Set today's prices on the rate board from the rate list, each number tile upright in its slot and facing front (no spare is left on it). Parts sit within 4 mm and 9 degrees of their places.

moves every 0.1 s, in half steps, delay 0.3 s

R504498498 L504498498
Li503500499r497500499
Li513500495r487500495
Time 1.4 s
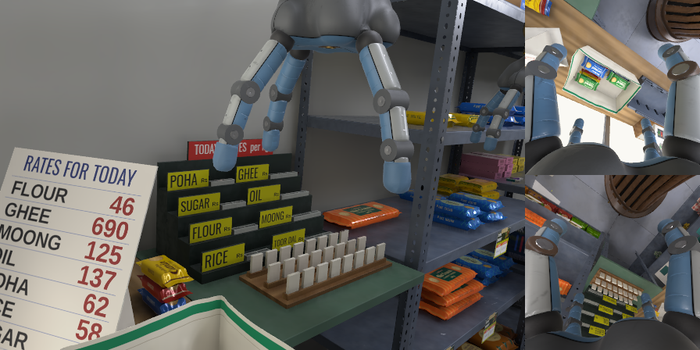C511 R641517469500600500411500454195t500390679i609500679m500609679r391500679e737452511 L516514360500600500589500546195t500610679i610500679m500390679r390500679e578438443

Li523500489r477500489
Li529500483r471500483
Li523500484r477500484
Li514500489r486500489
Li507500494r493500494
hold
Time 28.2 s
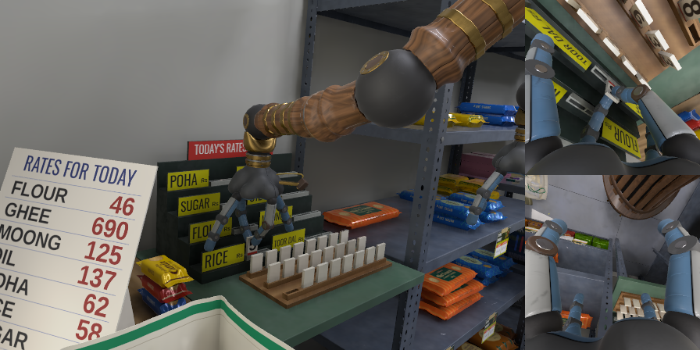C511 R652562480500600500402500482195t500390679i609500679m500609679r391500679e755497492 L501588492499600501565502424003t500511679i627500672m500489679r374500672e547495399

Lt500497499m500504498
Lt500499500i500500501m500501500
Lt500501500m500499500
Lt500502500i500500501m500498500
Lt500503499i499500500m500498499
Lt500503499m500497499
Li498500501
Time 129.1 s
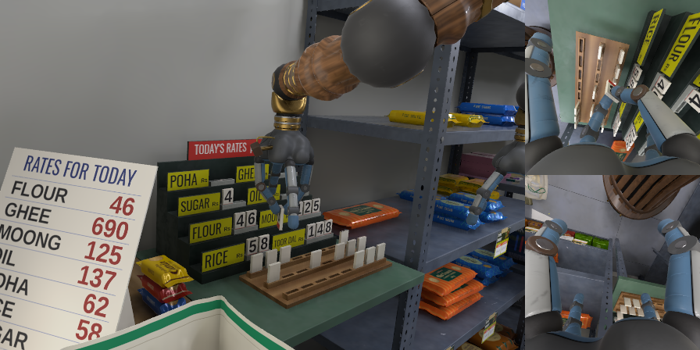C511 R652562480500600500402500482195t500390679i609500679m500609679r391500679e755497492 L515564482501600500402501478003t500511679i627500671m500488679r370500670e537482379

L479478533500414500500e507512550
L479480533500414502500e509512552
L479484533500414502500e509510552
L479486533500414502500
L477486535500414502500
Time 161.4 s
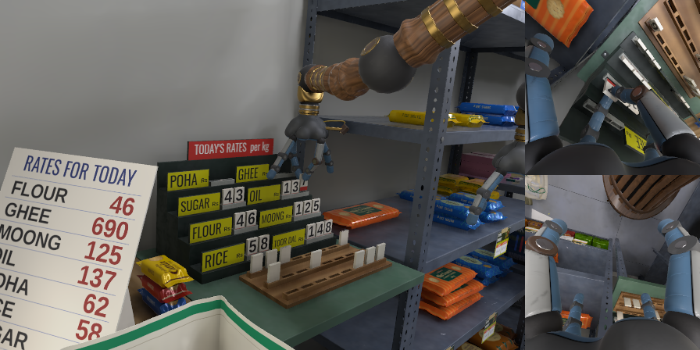C511 R652562480500600500402500482195t500390679i609500679m500609679r391500679e755497492 L537560558500600500564500423003t500511679i627500671m500488680r366500668e561483456

L502506496
hold
hold
L502496498
hold
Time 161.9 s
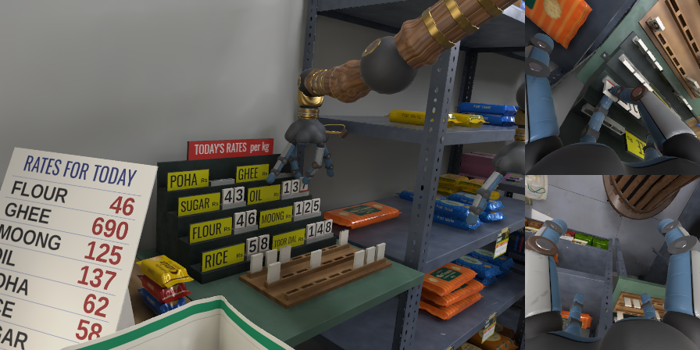C511 R652562480500600500402500482195t500390679i609500679m500609679r391500679e755497492 L537562558500600500564500423003t500511679i627500671m500488680r366500668e562483456

Lt500497499m500505498
Lt500501500m500501500r499500500
Lm500499500
Lt500502499m500498499
Lt500502499m500497499
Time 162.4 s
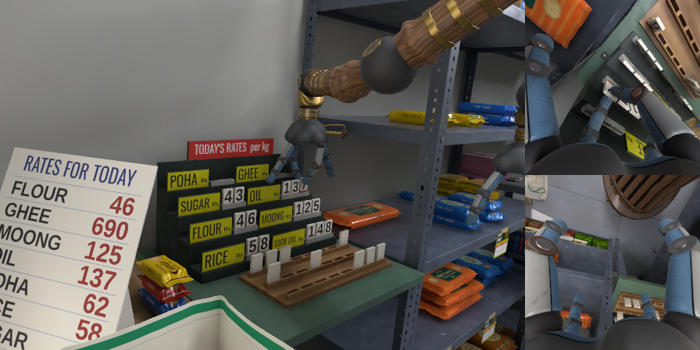C511 R652562480500600500402500482195t500390679i609500679m500609679r391500679e755497492 L537562558500600500564500423003t500511680i627500671m500488680r366500668e562483456

Lt500503500m500497500r501500501
Lt500503500i502500499m500497500r499500500
Li510500494r494500495
L504486496t500503500i512500492m500497500r492500493
L504466496500502502500t500502500i513500491m500498500r491500492
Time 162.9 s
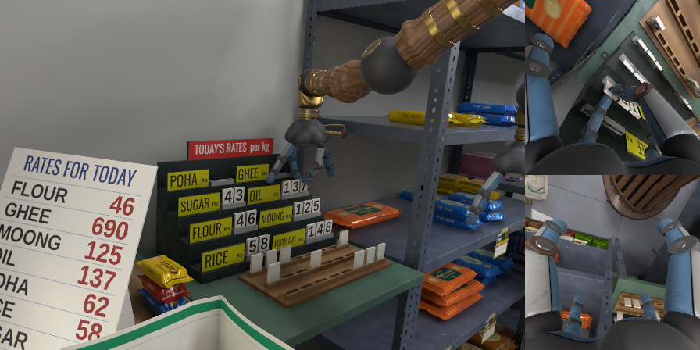C511 R652562480500600500402500482195t500390679i609500679m500609679r391500679e755497492 L537562558500600500564500423010t500515679i627500671m500485680r365500667e562483456

L514454484500510502500i510500492r490500492
L533454463500520500500i508500494r492500493e485518464
L545468449500534498500r493500494e485526452
L547486447500552498500e491526454
L545500449498568500500r495500496e493520460
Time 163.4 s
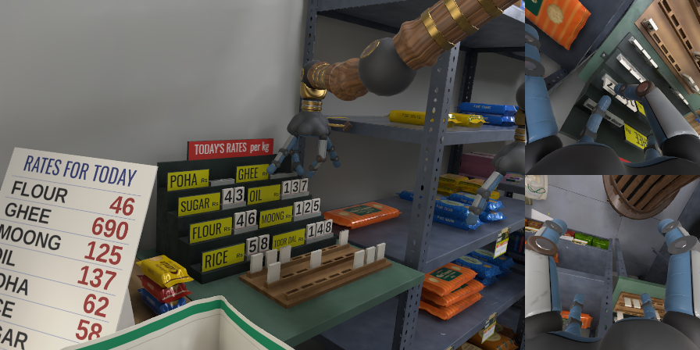C511 R652562480500600500402500482195t500390679i609500679m500609679r391500679e755497492 L539555556499600500560501420016t500518679i642500661m500482679r360500663e560484454

L543508453498578500500e489514464
L541512455498582500500e487508466
L539514457496584500500
L539514457496584498500
L539516457498582498500
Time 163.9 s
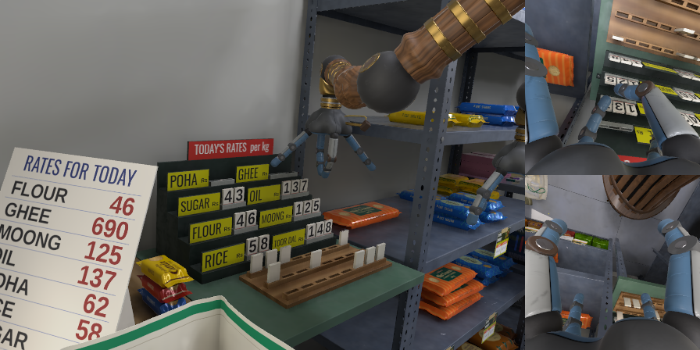C511 R652562480500600500402500482195t500390679i609500679m500609679r391500679e755497492 L551554543499600502506502400016t500518679i646500658m500482679r355500658e557492439

L537516457498582498500e483500468
L537518457498582500500e479494471
L537518459500582500500e479492473
L537520459498582498500
L537522459498582498500
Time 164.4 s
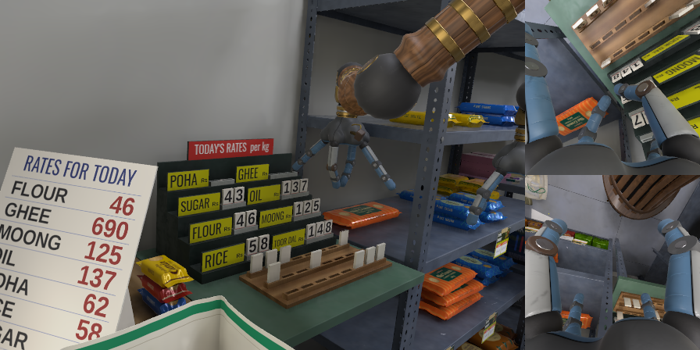C511 R652562480500600500402500482195t500390679i609500679m500609679r391500679e755497492 L560558532499600501432500426016t500518679i646500658m500482679r354500657e553494428

L537522461498582500500
L535522461500582500500
L535524461500584498500
L535528461498582498500e474474491
L535532461498578500500e476474495
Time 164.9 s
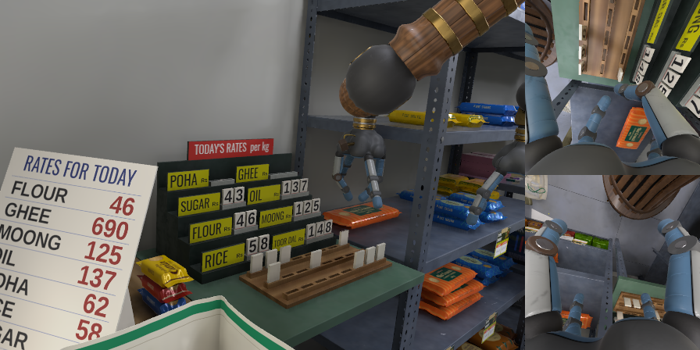C511 R652562480500600500402500482195t500390679i609500679m500609679r391500679e755497492 L570565521499600501400499497016t500518679i646500658m500482679r354500657e548492419

L539542457500570500500e484484492
L545556449500554498500
L541560455500536498500
L529554469500520500500
L512538484500508500500
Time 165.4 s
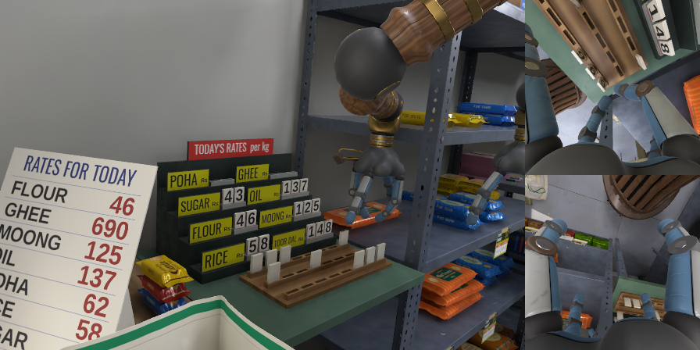C511 R652562480500600500402500482195t500390679i609500679m500609679r391500679e755497492 L580576510500600500423500564016t500518679i646500658m500482679r354500657e542486415

L506516494
hold
hold
hold
hold
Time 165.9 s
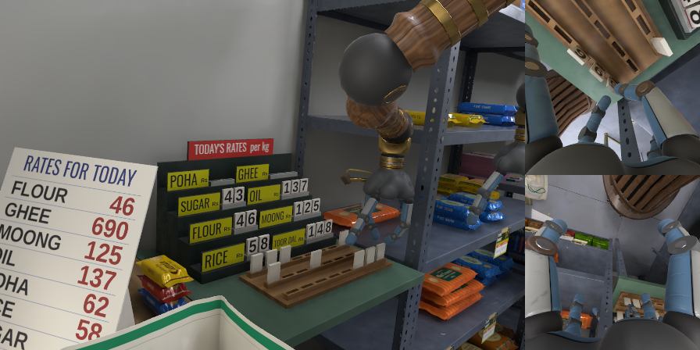C511 R652562480500600500402500482195t500390679i609500679m500609679r391500679e755497492 L585586504500600500433500574016t500518679i646500658m500482679r354500657e543489412

hold
L500498498
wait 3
L502516498
L502530498t500498499m500502499
L504530498t500499500
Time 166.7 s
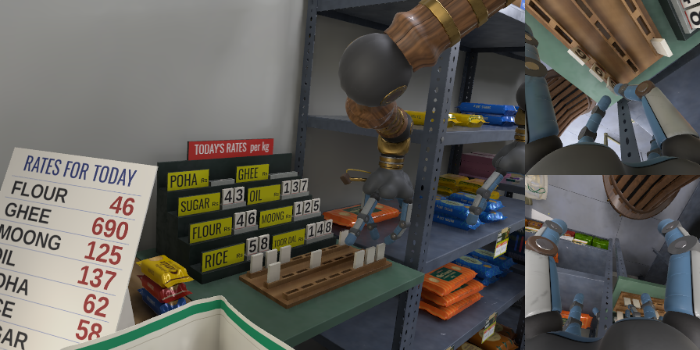C511 R652562480500600500402500482195t500390679i609500679m500609679r391500679e755497492 L585586504501600500433500574016t500518679i646500658m500482679r354500657e543488412

L504520500t500497500m500504500
L502510500t500495500m500505500
Lt500495500m500505500
Lt500495500m500506500
Lt500495500m500506500
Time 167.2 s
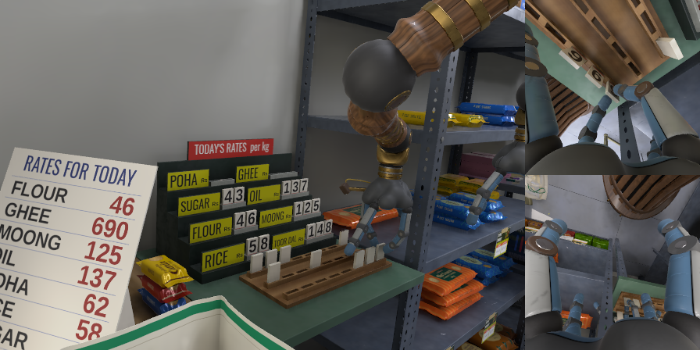C511 R652562480500600500402500482195t500390679i609500679m500609679r391500679e755497492 L585593504501600500433501574011t500516679i646500658m500485679r354500657e545490413

Lt500498498m500504497r501500501
L502498498t500496497i496500503m500507495r505500504
L502498498i493500506r507500506
L502492498t500493497i493500506m500509496r508500506
L502474498i492500506r508500506
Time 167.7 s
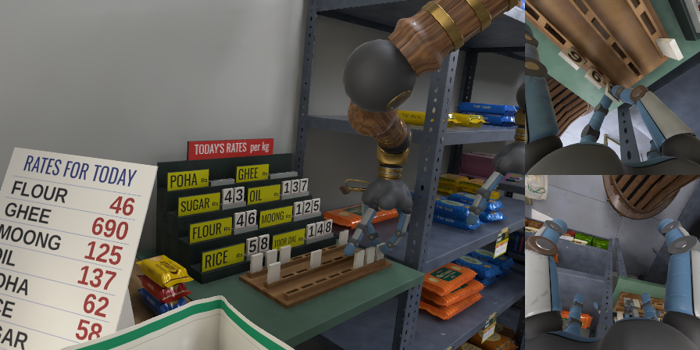C511 R652562480500600500402500482195t500390679i609500679m500609679r391500679e755497492 L585593504501600500433500574004t500512680i646500658m500488680r354500658e545491413

L500454498t500494498r508500506
L496428500500498502500r508500505
L486410502500494502500i495500503r508500505
L462410505500482500500i494500504
L438422506502468500500
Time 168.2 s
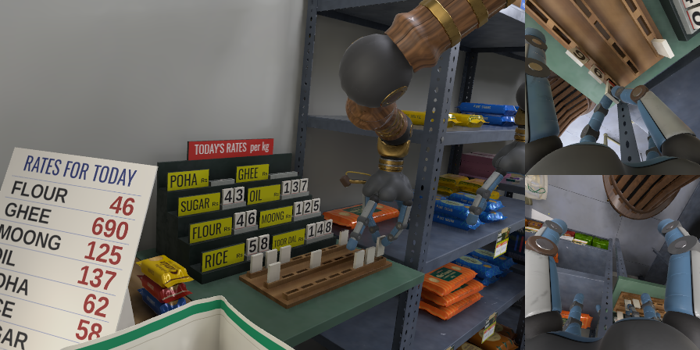C511 R652562480500600500402500482195t500390679i609500679m500609679r391500679e755497492 L584586504500600500433500574003t500511680i634500667m500489680r366500667e543489412

L430438506504450502500i495500503r502500501
L434454506506434502500e509516472
L438462508506424502500e519528474
L438468508508420502500
L436472508510418502500
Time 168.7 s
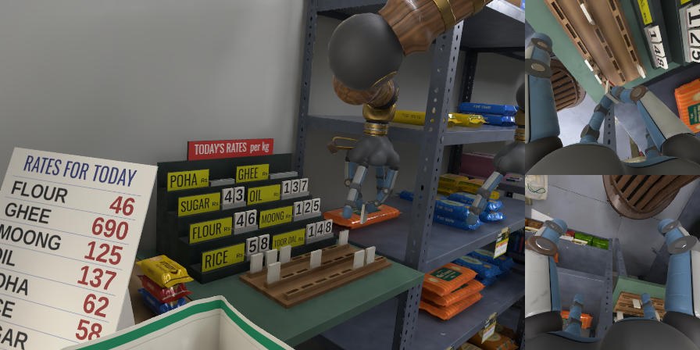C511 R652562480500600500402500482195t500390679i609500679m500609679r391500679e755497492 L570565506498600503413497550003t500511680i628500671m500488680r373500671e537483407

L434472506510416500500
L434474506510416500500
L434476506512418500500
L436478506512418498500
L434480506514418496500
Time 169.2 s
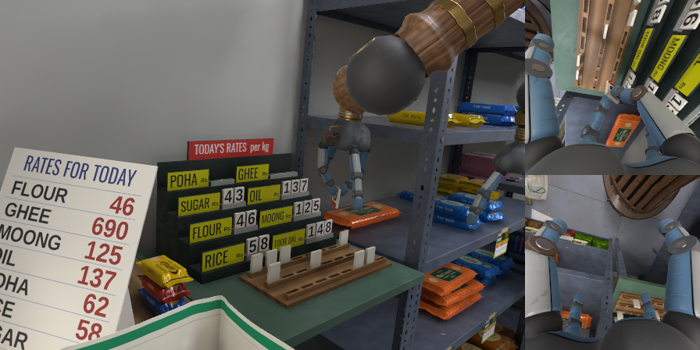C511 R652562480500600500402500482195t500390679i609500679m500609679r391500679e755497492 L551557509494600508404497474003t500511680i626500672m500488680r374500671e543491400

L434480508514418496500
L434480508514418496500e520518513
L434482508516420496500e518514514
L432482508518420494500e520514517
L434484508518418492500e517514520
